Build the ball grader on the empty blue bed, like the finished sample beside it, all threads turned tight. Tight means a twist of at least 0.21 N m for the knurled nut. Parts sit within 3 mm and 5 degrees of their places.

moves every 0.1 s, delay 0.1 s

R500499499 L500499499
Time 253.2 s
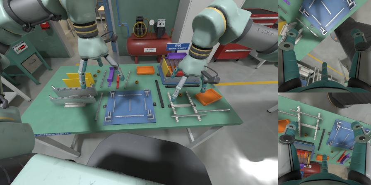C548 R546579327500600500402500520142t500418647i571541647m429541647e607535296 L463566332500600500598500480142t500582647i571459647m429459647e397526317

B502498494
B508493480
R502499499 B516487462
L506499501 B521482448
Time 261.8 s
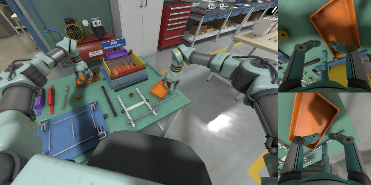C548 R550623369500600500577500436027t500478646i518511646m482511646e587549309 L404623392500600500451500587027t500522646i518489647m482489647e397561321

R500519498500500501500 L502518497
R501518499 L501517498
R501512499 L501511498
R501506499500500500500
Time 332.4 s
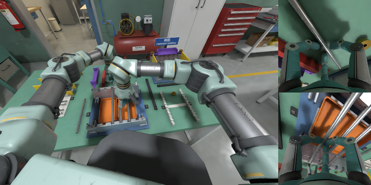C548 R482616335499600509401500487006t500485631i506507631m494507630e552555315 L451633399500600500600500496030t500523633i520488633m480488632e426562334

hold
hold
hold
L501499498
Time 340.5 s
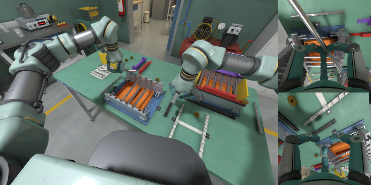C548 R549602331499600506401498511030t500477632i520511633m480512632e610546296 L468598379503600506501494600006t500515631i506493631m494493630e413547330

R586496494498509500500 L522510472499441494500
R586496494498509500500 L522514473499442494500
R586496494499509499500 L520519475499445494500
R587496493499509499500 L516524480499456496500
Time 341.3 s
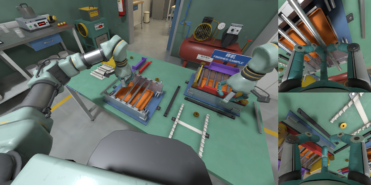C548 R611600327499600503405498532030t500477632i520511633m480512632e637545260 L480610366505599509415500553006t500515631i506493631m494493630e414565330

R585497494499509499500
R584500494499509499500
R582508493499509499500
R575525494499508499500
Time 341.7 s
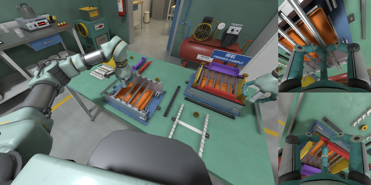C548 R639600326499600502409498542030t500477632i520511633m480512632e639545254 L480610366506599509415500553006t500515631i506493631m494493630e414565330

R566544495499507499500
R557557496499506499500
R549559497499505499500
R537551497500504499500
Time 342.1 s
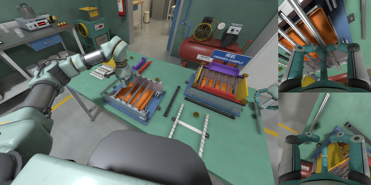C548 R658614324499600500412499548030t500477632i520511633m480512632e639550256 L479610366506599509415500553006t500515631i506493631m494493630e414565330

R524539498
R512523498 L499498498501499500500
R504510498500501499500
hold
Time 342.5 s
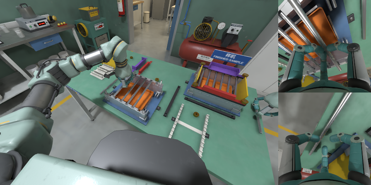C548 R667627324499600500414499550030t500477632i520511633m480512632e637558260 L479610366505599510415500552006t500515631i506493631m494493630e414565330

L499498499500500500500
hold
hold
hold
hold
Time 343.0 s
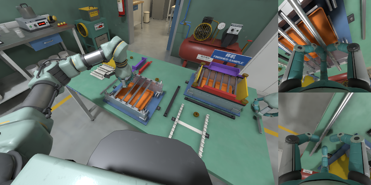C548 R667628324500600500414500551030t500477632i520511633m480512632e637558260 L480610366505599509415500552006t500515631i506493631m494493630e414565330

R497497500 L498499500
R496497500 L497499500
hold
hold
hold
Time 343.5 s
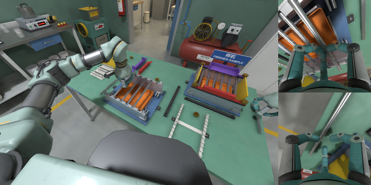C548 R666627324500600500414500551030t500477632i520511633m480512632e637558260 L479611366505599509415500552006t500515631i506493631m494493630e414566330

hold
R499498497 L500498499
R499498496 L502498498499500500500
R499498494 L503499498
R499498494 L502502498
R499500495 L501504499499500500500
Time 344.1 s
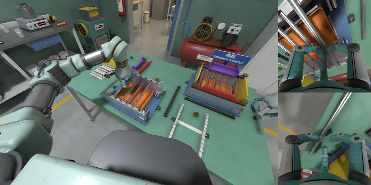C548 R666627323500600500414500551030t500477632i520511633m480512632e637557259 L480611366505599509415500552006t500515631i506493631m494493630e415566330

R498502497 L500505499
R498503498 L499505499
R498504499 L499505499
R499504499 L499505499
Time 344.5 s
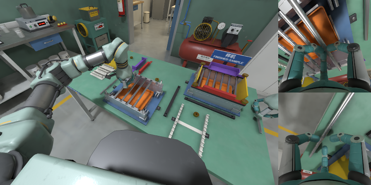C548 R666628322500600500414500551030t500477632i520511633m480512632e638558258 L480613366505600508415500552006t500515631i506493631m494493630e415567330

R499505499 L499504499
R499505499 L499504499
R498505499 L499505499
R498505499 L499505499
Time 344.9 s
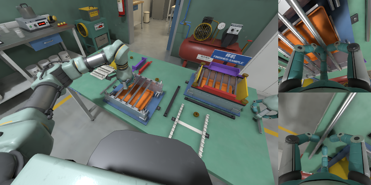C548 R666631322500600500414500551030t500477632i520511633m480512632e637559259 L480615366505600508415500552006t500515631i506493631m494493630e415568330

R498505499 L499505499
R499503499 L499503499
hold
hold
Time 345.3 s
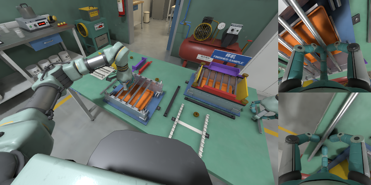C548 R666633322500600500414500551030t500477632i520511633m480512632e637560259 L480617366505600508415500552006t500515631i506493631m494493630e415569330

hold
R498500499
Rt500504500i496498500m503498500 L499499499m507507493
R498500499t500512500i489494500m510494500 Lt500495497i497505495m503505495
R499499499501500499500t500503499i495498498m504497498 Lt500501500i505500500m495500500
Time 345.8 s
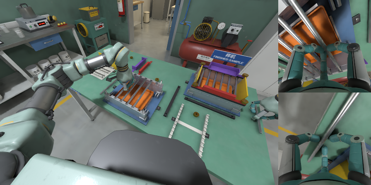C548 R666633322500600500414500551026t500479632i518510633m482511632e637561259 L480617366505600508415500552006t500515631i506493631m494493630e415569330

Rt500498500i498499500m502499500 Lt500506502i511497502m489497502
Ri496497500m504497500 Lt500506502i512496503m488496503
Ri497497501m503498501 Lt500505501i512497502m489497503
Ri496497500m504497500 Lt500502500i505498501m495499501
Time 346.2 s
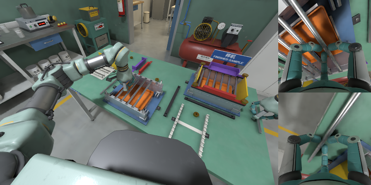C548 R666634323500600501414500551017t500480632i512508633m487508633e637561259 L480617366505600508415500552023t500520633i516490632m484490632e415569330

Rt500506498i494497496m505497496 Li501500500m499500500
Rt500512494i488493490m512493490
Rt500516490i483490484m516491485 Lt500499500
R498496499i486491487m514491487 L498497499
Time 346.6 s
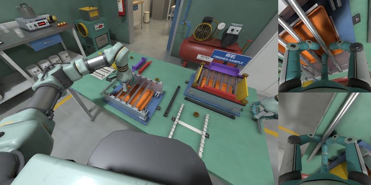C548 R666634322500600501414500551008t500482632i507506630m492506630e637561259 L480617366505600508415500552027t500522632i519489633m481489633e415569330

R498485499t500514492i486490487m513490488 L498486499
R498471499500500500500 L498473499
R499457498i487489487e502477503 L499464499
R499447498t500512493i488490487m512490488 L499464499
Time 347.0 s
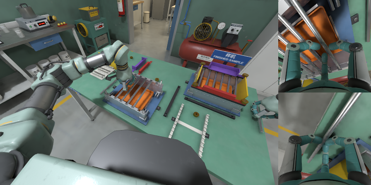C548 R666629322500600500414500551006t500485631i506507631m494507630e638557257 L480612366505600508415500552026t500521633i518490633m481489633e415565330

R499443498t500511494i489490489m511490490 L499475499
R498441499t500510495i490491490m510491491
R498442499i491491491m509491491 L499495499
R498443500t500509495i491492491m508492492
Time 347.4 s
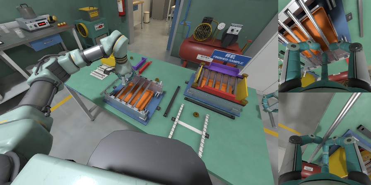C548 R666611322500600501414500551006t500485631i506507631m494507631e638548256 L480605366505600508415500552026t500521633i518490633m481489633e415561331

R498451499t500508495i492492491
R498461499t500508496i492492492m507492493
R499476498i493493493m507493493
hold
